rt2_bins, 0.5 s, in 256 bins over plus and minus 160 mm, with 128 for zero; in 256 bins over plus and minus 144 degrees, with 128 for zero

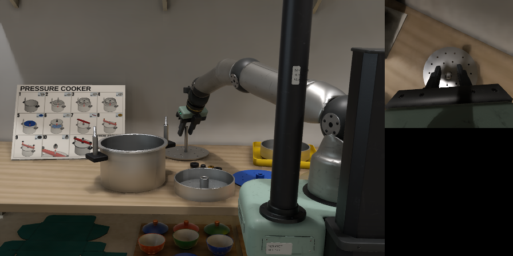R 796 363 93, 42 27 -87, 55 -83 0, 36. Base. Camera -830 323 498, 97 1 -23, 1 -100 2

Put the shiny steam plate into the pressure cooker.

0 128 128 128 128 128 128 255 128 128 128
